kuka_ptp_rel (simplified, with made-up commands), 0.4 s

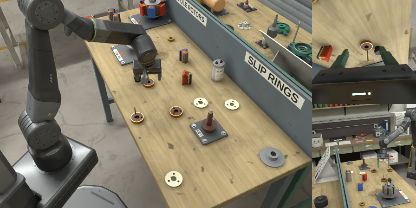R joints 26 26 91 25 51 -68, 498 -197 106, 35 19 -92, -48 88 0, 82. Torso joints 455. Camera -311 -716 903, 60 37 -71, 48 -88 -4

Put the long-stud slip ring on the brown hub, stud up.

PTP_REL {A1 -0.24, A2 4.59, A3 -7.25, A4 1.33, A5 8.56, A6 -14.98}
